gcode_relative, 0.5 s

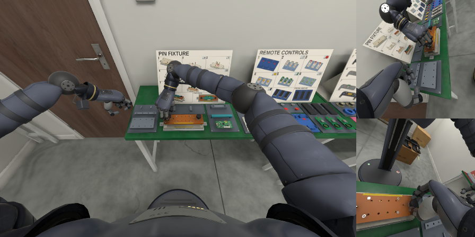R 509 49 877, 0 -1 -100, -88 48 -1, 18, tips 14 28 124, 24 61 125, 6 62 125, -10 40 59, -21 39 54. L 493 261 925, 0 -1 -100, -58 81 -1, 11, tips 18 -28 106, 17 -66 108, 7 -43 74, -10 -40 66, -21 -39 59. Base. Head 0 52. Camera 125 0 1347, 62 0 -79, 0 -100 0

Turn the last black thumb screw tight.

T1 G91 G1 X0.0 Y0.1 Z-0.1 A0.0 B0.0 C-54.7 S2.8
T1 M100 (ring) 0.1 0.9 -0.9
T1 M100 (little) -0.3 1.0 -0.7
T2 G91 G1 X0.0 Y0.0 Z0.0 A0.0 B0.0 C0.0 S11.6
